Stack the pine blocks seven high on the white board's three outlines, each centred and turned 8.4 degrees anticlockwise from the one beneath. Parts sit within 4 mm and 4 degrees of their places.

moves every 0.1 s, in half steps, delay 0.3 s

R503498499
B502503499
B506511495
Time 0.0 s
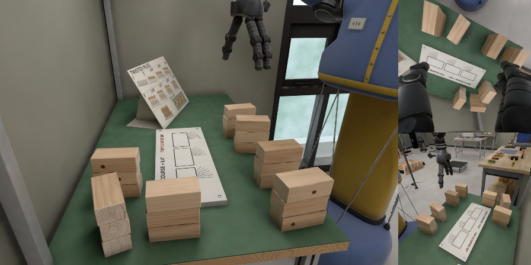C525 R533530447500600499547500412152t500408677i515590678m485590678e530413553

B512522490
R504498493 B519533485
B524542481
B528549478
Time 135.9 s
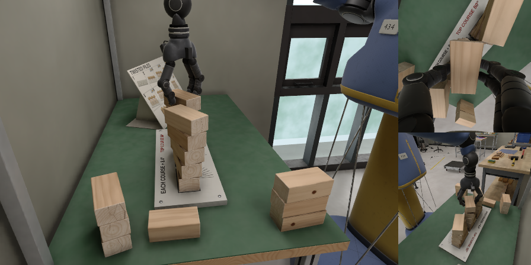C525 R485560446500600500575499567055t500461677i515539678m485538678e525437541

hold
Rt500507499i500494499m500494499
Rt500499500i500499500m500499500
Rt500499500i500501500m500501500
Rt500498500i500503500m500503500
Rt500497500i500504500m500504500
R503496499t500492500i500508500m500508500
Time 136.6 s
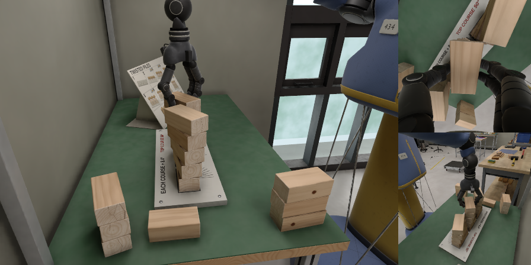C525 R485561446500600500575500567058t500459677i515540678m485540678e524438541

Rt500486500i500512500m500512500
Rt500489500
R503492499
R503474497
R502456492500498500500
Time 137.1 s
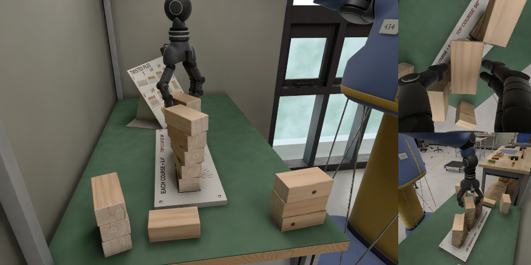C525 R485561446500600500575500567074t500451677i515548679m485548678e524438541

R503442482500494500500
R502440467500490500500
R501450442500482500500e499472449
R500466418500474500500e494474425
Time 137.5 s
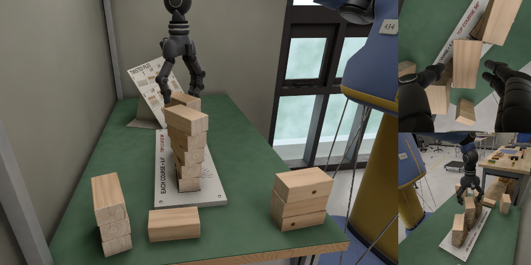C525 R485555445500600500574500567085t500445677i515553678m485553678e525435541

R500484404500468500500
R501492396500464500500
R502496392499462502500
R503496390499464502500
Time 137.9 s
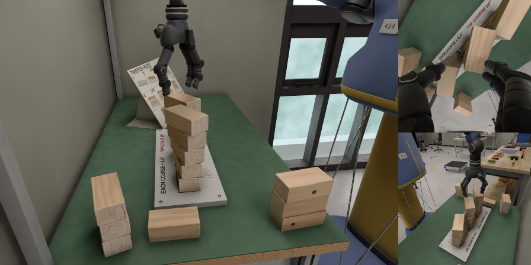C525 R485547432500600500563500578085t500445677i515553678m485553678e526429531

R503496390499464502500e498498391
R501498389500462500500e503500390
R502500392498462499500e505504395
R501504394497464501500
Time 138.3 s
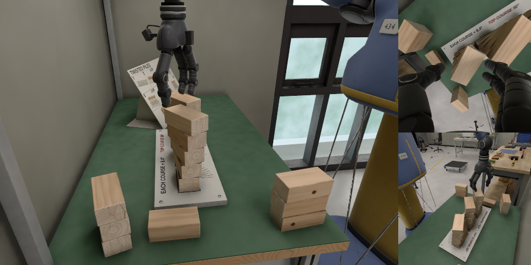C525 R485546409500600500539500592085t500445677i515553678m485553678e524428509

R501516402497468501500
R501532415499472502500
R502552427499476502500
R501570442497480501500
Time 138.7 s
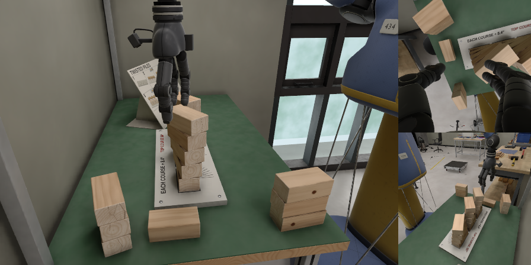C525 R485547386501600500513500599085t500445677i515553678m485553678e525427486

R502584459497486501500
R503594471499490502500
R503602478499492502500
R502604480499494502500
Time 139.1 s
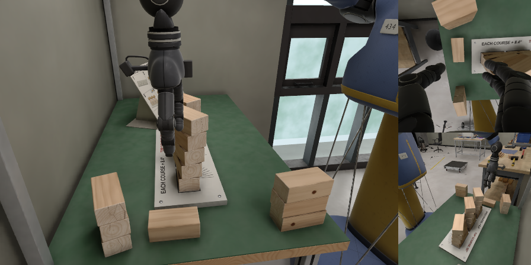C525 R484560372501600500496500600085t500445677i515553678m485553678e526434469

R503596482497494501500
R504582487e493554475
R504568493499498502500e495550475
R502550494499498502500e495544482
